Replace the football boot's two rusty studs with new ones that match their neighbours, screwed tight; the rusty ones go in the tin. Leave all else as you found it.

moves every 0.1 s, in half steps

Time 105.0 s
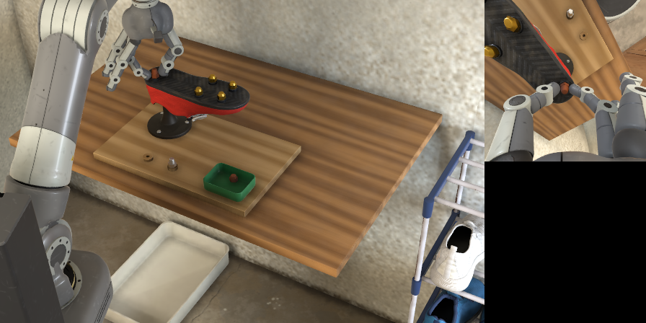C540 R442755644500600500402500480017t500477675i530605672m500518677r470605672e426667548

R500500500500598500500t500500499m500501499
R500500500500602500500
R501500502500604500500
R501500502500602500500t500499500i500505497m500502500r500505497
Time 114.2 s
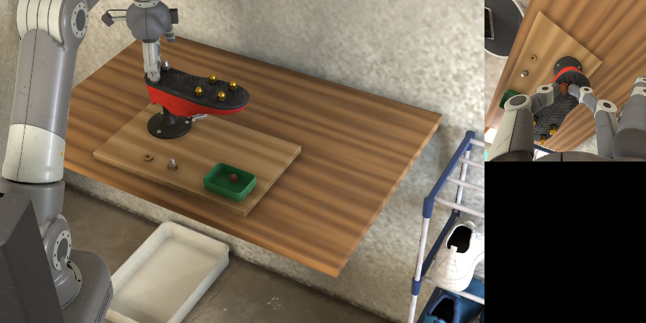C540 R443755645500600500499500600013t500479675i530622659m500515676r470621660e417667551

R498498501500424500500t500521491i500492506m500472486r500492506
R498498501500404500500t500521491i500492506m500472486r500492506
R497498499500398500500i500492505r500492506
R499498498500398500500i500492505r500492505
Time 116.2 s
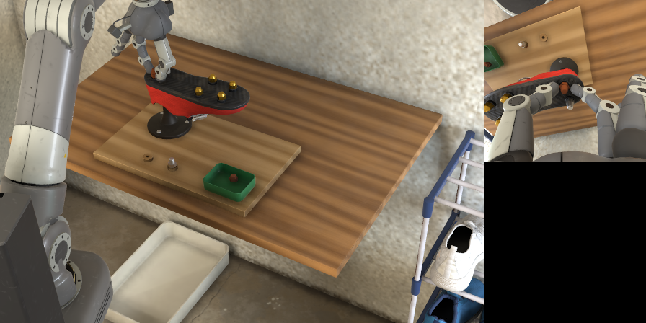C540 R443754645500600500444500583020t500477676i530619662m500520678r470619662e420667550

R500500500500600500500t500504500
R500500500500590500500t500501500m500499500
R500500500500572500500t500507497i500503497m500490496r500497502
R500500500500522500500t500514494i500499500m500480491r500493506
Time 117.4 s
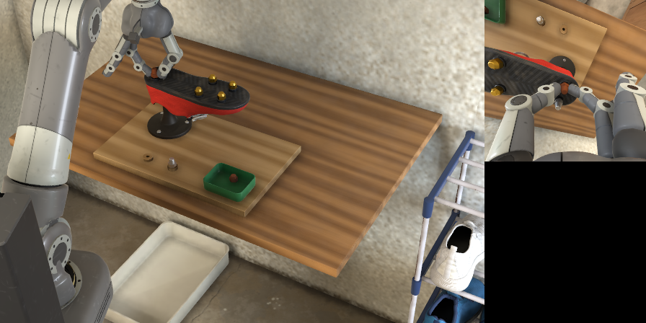C540 R442755644500600500402500518010t500481675i530604673m500514676r470602673e423667549

R502498499500400500500r500493504
R502498499500406500500t500511496i500503498m500485494r500498501
R502498499500420500500t500502499i500501499m500497499r500503498
R502498499500440500500t500498500m500501500r500505497
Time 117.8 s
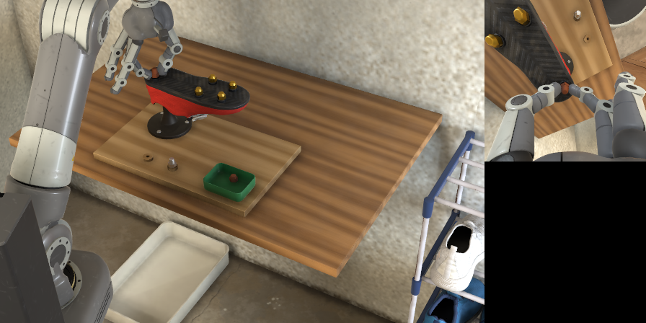C540 R442755644500600500409500458012t500481675i530602674m500515677r470599675e427667548

R502500499500470500500t500497500i500502499m500501500
Rt500496500m500502499
hold
Rt500499500i500505497m500502500r500503498
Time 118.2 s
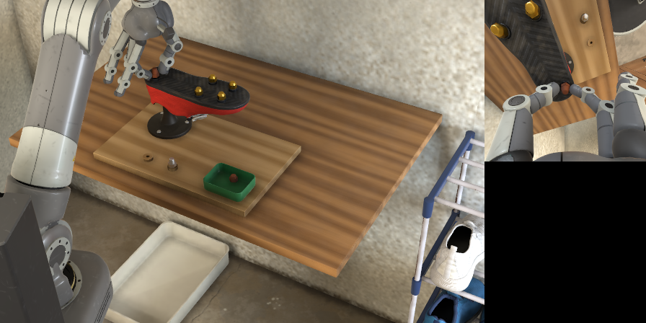C540 R443755644500600500415500447019t500477675i530604673m500519676r470603672e427667548

R500500500500512500500
R500500500500538500500m500501500
R498500501500564500500t500499500i500508494m500502500r500509495
R498500501500584500500i500509494r500510494
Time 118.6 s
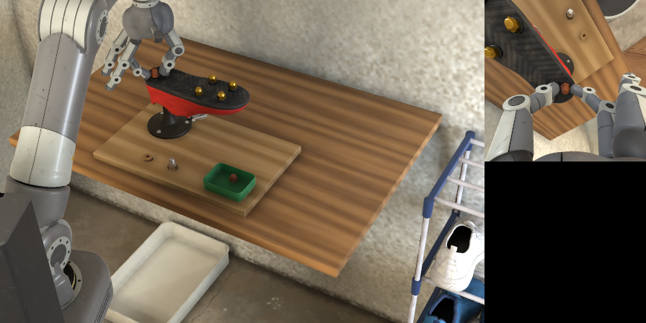C540 R442755644500600500402500480021t500476675i530608670m500520677r470610668e426667548

R501498502500594500500i500511492m500502501r500512491
R501498502500600500500t500499500i500507495m500502501r500510492
R500500500500602500500i500511491m500502501r500508493
R500500500500604500500t500499501i500508493r500506495
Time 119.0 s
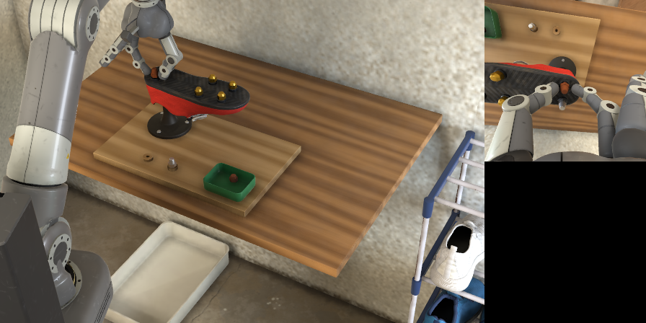C540 R443755644500600500416500555024t500476675i530619662m500522678r470622659e422667549

R502500499500602500500t500502501i500507494m500498501r500504497
R501500502500602500500t500504500i500504496m500496500
R500500500500602500500t500505500m500495500
R500500500500590500500t500501499m500498499
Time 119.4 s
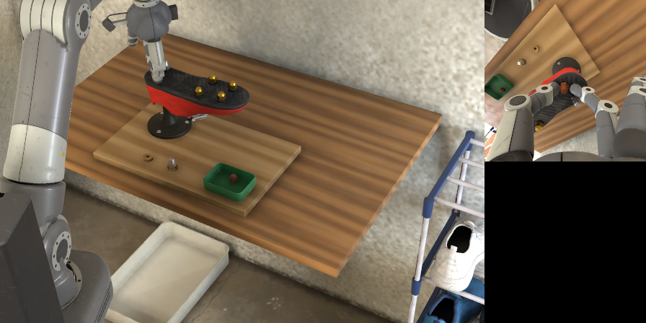C540 R443755644500600500479500598018t500478676i530621660m500519678r470625657e418667551

R500498500500572500500t500508497i500501499m500488495r500497502
R500500500500522500500t500516494i500499501m500477490r500494505
R498500501500464500500t500523490i500495504m500469484r500493506
R498498501500424500500i500493505m500472485r500492506
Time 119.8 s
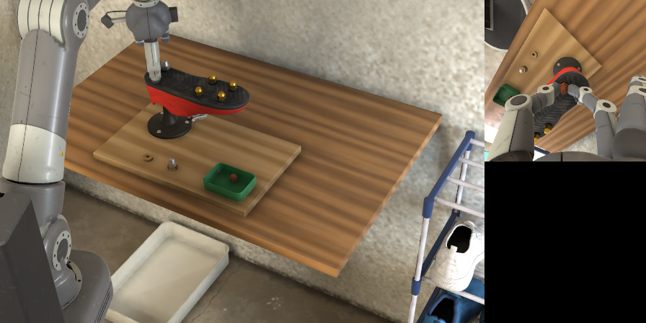C540 R443755644500600500480500598010t500480675i530617664m500513676r470619662e417667551

R498500501500404500500t500521491i500492506m500473487r500492506
R500498500500398500500i500492505m500474487r500492506
R500498500500398500500t500520492i500492505m500474488r500492505
R500500500500398500500t500519492i500493504m500474488r500492505
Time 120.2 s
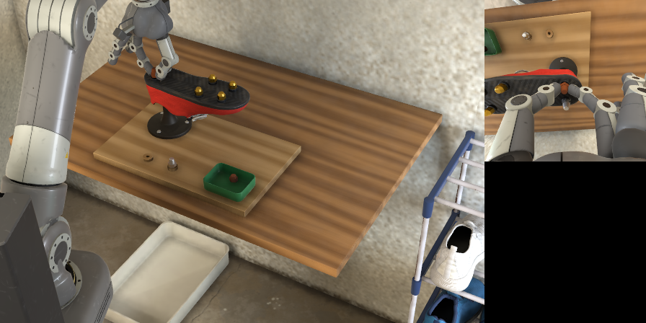C540 R442755644500600500423500563010t500481675i530608670m500514676r470610669e421667550

R499498498500396500500t500518492i500493504m500475488r500492505
R500500500500398500500t500517493i500494503m500476489r500492505
R502500499500400500500t500516493i500494503m500477489
R502498499500406500500t500510496i500499501m500486494r500498501
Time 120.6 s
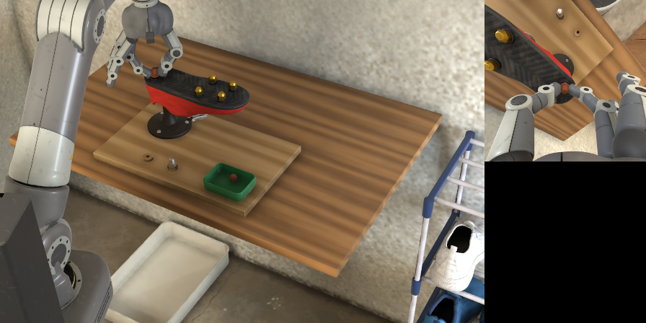C540 R442754644500600500402500480010t500481675i530599674m500514676r470600675e425667549

R502500499500420500500t500502499i500503499m500497499r500503498
R502500499500452500500t500499500m500501500r500505497
R502500499500508500500t500497500i500502499m500502500
R500500500500556500500t500496500m500502500r500502499
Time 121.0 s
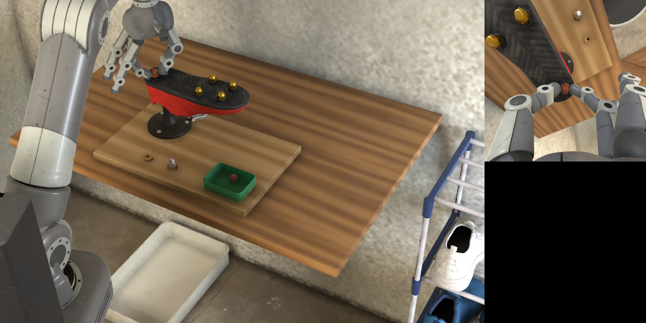C540 R442754644500600500407500464016t500479675i530603673m500518677r470604672e427667548

R500500500500584500500
R501500502500596500500t500499500
R501500502500600500500
R501500502500602500500
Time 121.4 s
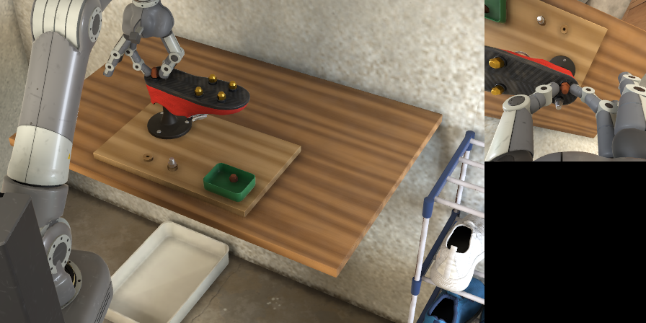C540 R443755644500600500407500537019t500477675i530603673m500519677r470605672e423667549

R500498500500604500500t500499500i500506496m500502500r500505497
R500498500500604500500t500502501i500522484m500499501r500520485
R500500500500602500500t500503500m500498501
R500500500500602500500t500504501
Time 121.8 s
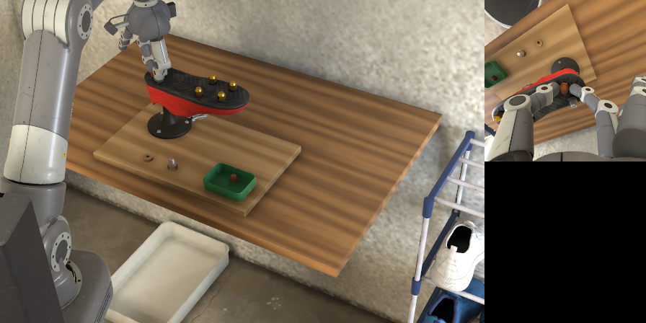C540 R443754644500600500461500592017t500478676i530622659m500518678r470622659e419667550

R500500500500590500500t500501499i500504496m500498499r500504496
R500500500500572500500t500509497i500499501m500487495r500497502
R501500502500522500500t500517493i500493505m500476489r500493506
R500500500500464500500t500520491i500493506m500473486r500492506
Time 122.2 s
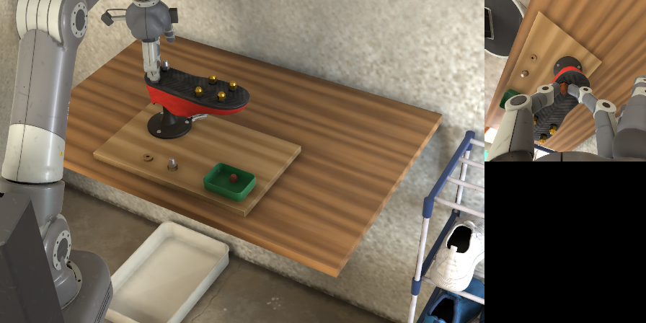C540 R443754645500600500494500600011t500479675i530620661m500513676r470619661e417667551

R500500500500424500500t500518492i500492506m500477488r500492506
R500500500500404500500t500519493i500492506m500476489r500492506
R500498500500398500500t500518493i500492506r500492505
R500498500500398500500i500492505m500477489r500492505
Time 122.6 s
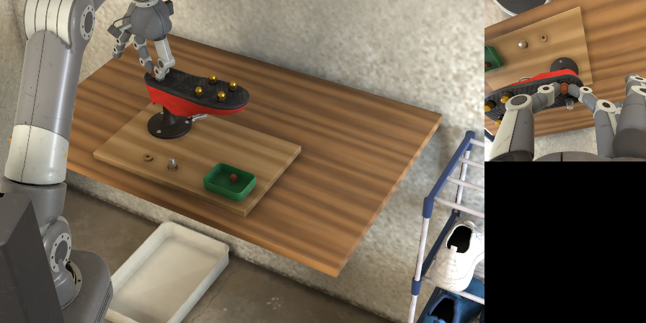C540 R443754644500600500429500570010t500480675i530611668m500514677r470609668e420667550

R500500500500398500500t500517493i500492505m500477489r500492505
R500500500500396500500t500516494i500492505m500478490r500492505
R500500500500398500500t500515494i500492505m500480491r500492504
R502500499500402500500t500514494i500494503r500492504
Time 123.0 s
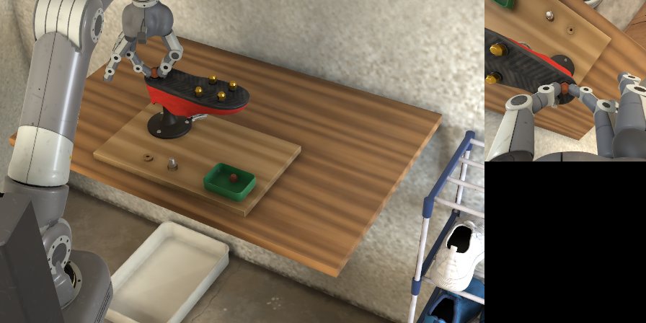C540 R442754644500600500400500499011t500481675i530601674m500514677r470599674e424667549

R502500499500406500500t500509497i500499500m500488495r500498501
R502500499500418500500t500501499i500504498m500498499r500504498
R502500499500446500500t500499500m500501500
R502500499500492500500t500497500m500501500
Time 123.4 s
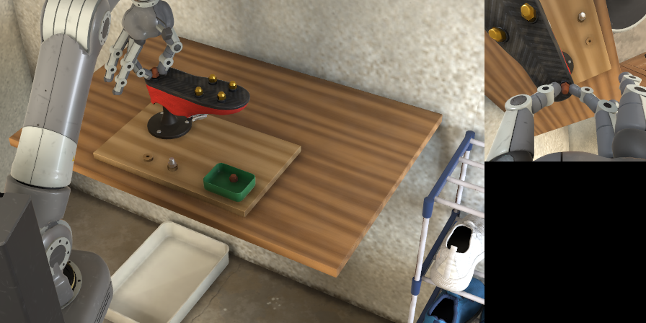C540 R442754644500600500413500451014t500479675i530604673m500517677r470601673e427667548

R500500500500534500500t500496500m500502500
R500500500500566500500
R501500502500586500500t500498500m500502499
R501500502500594500500
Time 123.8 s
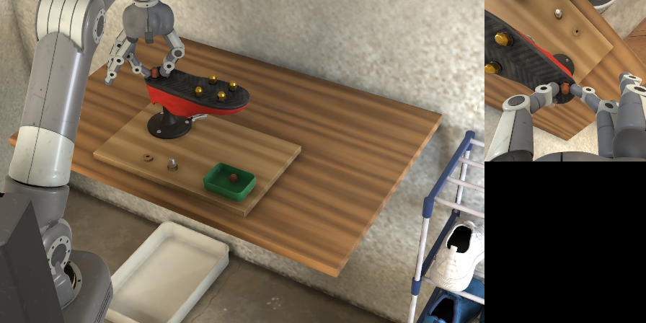C540 R443754644500600500400500502020t500476675i530604672m500519677r470602673e425667548

R500500500500588500500t500504501i500521484m500502501r500523484
R500500500500568500500m500503502
R500498500500550500500t500504500m500503501
R500500500500536500500t500502499i500505495m500497499
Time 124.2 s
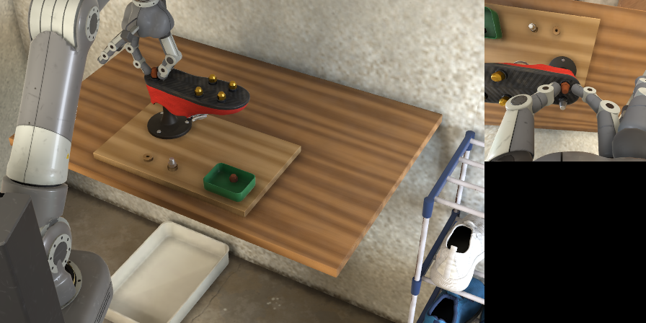C540 R443754644500600500413500549020t500479676i530624658m500522678r470624658e422667549

R498500501500514500500t500508496i500498502m500486495r500497502
R498500501500478500500t500517493i500494505m500473489r500493506
R498500501500446500500t500524488i500492506m500466482r500492506
R499498498500424500500t500523489i500492506m500470484r500492506
